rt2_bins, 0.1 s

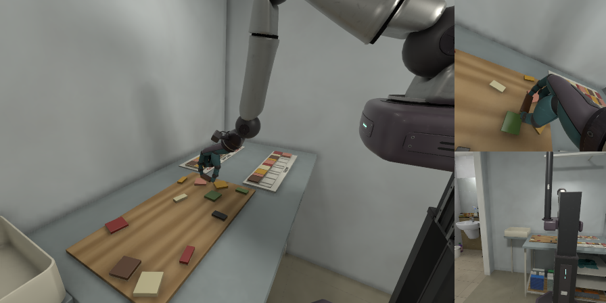R 574 9 882, 11 16 -98, 97 -22 7, 26, tips 14 18 125, 15 74 125, 7 44 63, -10 42 56, -22 42 51. Base. Camera 211 548 1212, 44 -83 -35, -88 -48 2

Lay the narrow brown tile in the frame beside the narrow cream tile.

0 122 110 128 128 127 130 226 128 128 128 128 128 128 128 128 128 128 128 128 128 128 128 128 128 128
